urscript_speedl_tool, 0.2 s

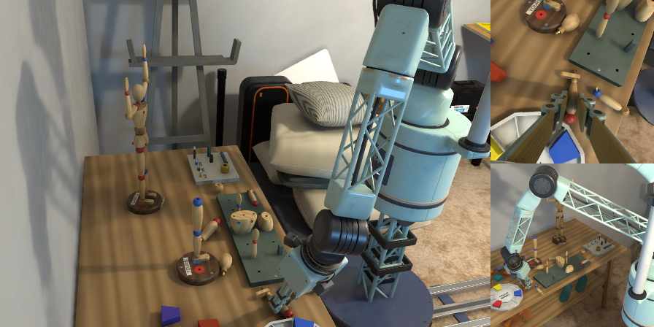R 148 858 788, -22 92 31, 81 0 59, 21. Camera 889, 3 50 86, 100 -7 0

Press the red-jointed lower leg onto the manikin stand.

speedl(in_tool([0.015, 0.000, -0.036, 0.00, 0.00, 0.00]), a=5)
rq_move(255)
